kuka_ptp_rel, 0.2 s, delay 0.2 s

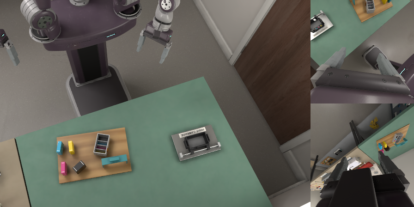R joints 78 -15 6 145 37 44 103, 191 -370 273, 44 -2 -90, 44 88 20, 94. L joints 12 0 -1 135 37 41 88, 359 167 282, 26 -35 -90, -79 -61 1, 94. Torso joints 754. Base. Camera 923 -173 1234, -34 25 -91, 41 91 10

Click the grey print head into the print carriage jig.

R: PTP_REL {A1 0.83, A2 -0.30, A3 -0.05, A4 0.18, A5 -0.03, A6 0.49, A7 -0.67}
L: PTP_REL {A1 0.30, A2 -0.53, A3 -0.01, A4 0.46, A5 0.10, A6 0.11, A7 -0.35}
SET_base({forward 32.2, left -14.2, turn_left 5.64})
